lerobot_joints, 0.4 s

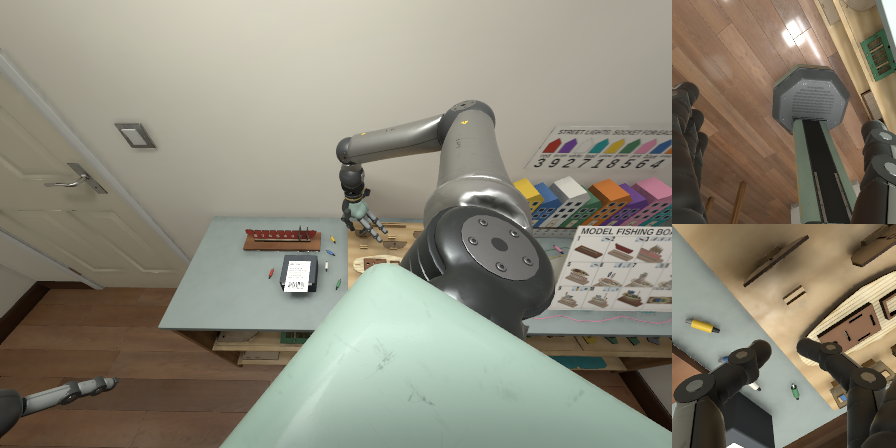R joints 98 77 -124 95 -73 1 -80, 381 -529 121, -16 -2 -99, -98 -13 16, 20, tips 0 -20 145, 23 103 129, 0 18 146, -23 103 129. L joints 125 45 -122 127 -71 15 -103, 432 222 303, 0 0 -100, 0 -100 0, 126, tips 0 76 145, 23 -74 147, 0 -74 147, -23 -74 147. Torso joints 841. Base. Head -51 49. Camera 104 -62 765, 41 -51 -75, -78 -63 0
{"right_j1.pos": 97.8, "right_j2.pos": 76.8, "right_j3.pos": -123.6, "right_j4.pos": 94.9, "right_j5.pos": -72.6, "right_j6.pos": 1.4, "right_j7.pos": -80.2, "right_grip.pos": 16, "right_thumb_x.pos": 0.0, "right_thumb_y.pos": -19.6, "right_thumb_z.pos": 144.6, "right_index_x.pos": 23.0, "right_index_y.pos": 102.8, "right_index_z.pos": 129.0, "right_middle_x.pos": 0.0, "right_middle_y.pos": 18.2, "right_middle_z.pos": 146.1, "right_ring_x.pos": -23.0, "right_ring_y.pos": 102.6, "right_ring_z.pos": 129.2, "left_j1.pos": 124.9, "left_j2.pos": 45.4, "left_j3.pos": -122.4, "left_j4.pos": 126.7, "left_j5.pos": -70.7, "left_j6.pos": 15.4, "left_j7.pos": -102.9, "left_grip.pos": 100, "left_thumb_x.pos": 0.0, "left_thumb_y.pos": 75.7, "left_thumb_z.pos": 144.9, "left_index_x.pos": 23.0, "left_index_y.pos": -74.0, "left_index_z.pos": 146.5, "left_middle_x.pos": 0.0, "left_middle_y.pos": -74.0, "left_middle_z.pos": 146.5, "left_ring_x.pos": -23.0, "left_ring_y.pos": -74.0, "left_ring_z.pos": 146.5, "t1.pos": 841.5, "forward.pos": 0.0, "left.pos": 0.0, "turn_left.pos": 0.0, "pan.pos": -50.9, "tilt.pos": 48.7}

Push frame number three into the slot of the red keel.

{"right_j1.pos": 96.6, "right_j2.pos": 90.9, "right_j3.pos": -122.1, "right_j4.pos": 94.5, "right_j5.pos": -73.6, "right_j6.pos": -0.2, "right_j7.pos": -78.2, "right_grip.pos": 16, "right_thumb_x.pos": 0.0, "right_thumb_y.pos": -19.8, "right_thumb_z.pos": 144.5, "right_index_x.pos": 23.0, "right_index_y.pos": 102.6, "right_index_z.pos": 128.9, "right_middle_x.pos": 0.0, "right_middle_y.pos": 18.3, "right_middle_z.pos": 146.0, "right_ring_x.pos": -23.0, "right_ring_y.pos": 102.0, "right_ring_z.pos": 129.3, "left_j1.pos": 124.9, "left_j2.pos": 45.3, "left_j3.pos": -122.5, "left_j4.pos": 126.6, "left_j5.pos": -70.7, "left_j6.pos": 15.3, "left_j7.pos": -103.0, "left_grip.pos": 100, "left_thumb_x.pos": 0.0, "left_thumb_y.pos": 75.7, "left_thumb_z.pos": 144.9, "left_index_x.pos": 23.0, "left_index_y.pos": -74.0, "left_index_z.pos": 146.5, "left_middle_x.pos": 0.0, "left_middle_y.pos": -74.0, "left_middle_z.pos": 146.5, "left_ring_x.pos": -23.0, "left_ring_y.pos": -74.0, "left_ring_z.pos": 146.5, "t1.pos": 841.5, "forward.pos": -0.1, "left.pos": 0.0, "turn_left.pos": 0.0, "pan.pos": -50.8, "tilt.pos": 48.7}
